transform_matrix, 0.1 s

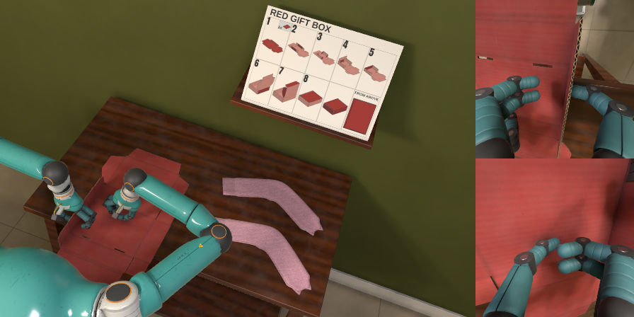R 468 -32 18, 0 26 -97, 2 97 26, 0, tips 0 0 145, 12 11 108, -12 12 108. L 378 69 38, 1 -20 -98, -1 98 -20, 40, tips 0 29 130, 12 -28 131, -12 -28 131. Base. Camera -387 -546 1455, 66 13 -74, 32 -94 13
right matrix: -1.000 0.016 0.002 0.468 0.016 0.967 0.256 -0.032 0.002 0.256 -0.967 0.018; gripper: 0.000; thumb: 0.000 0.000 0.145; index: 0.012 0.011 0.108; middle: -0.012 0.012 0.108
left matrix: -1.000 -0.006 0.007 0.378 -0.007 0.980 -0.198 0.069 -0.005 -0.198 -0.980 0.038; gripper: 0.040; thumb: 0.000 0.029 0.130; index: 0.012 -0.028 0.131; middle: -0.012 -0.028 0.131
base: 0.000 0.000 0.000

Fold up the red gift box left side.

right matrix: -1.000 0.018 -0.005 0.467 0.016 0.969 0.246 -0.034 0.009 0.246 -0.969 0.011; gripper: 0.006; thumb: 0.000 -0.012 0.151; index: 0.012 0.012 0.108
left matrix: -1.000 -0.006 0.005 0.378 -0.007 0.980 -0.198 0.071 -0.004 -0.198 -0.980 0.036; gripper: 0.039; index: 0.012 -0.029 0.131; middle: -0.012 -0.029 0.131
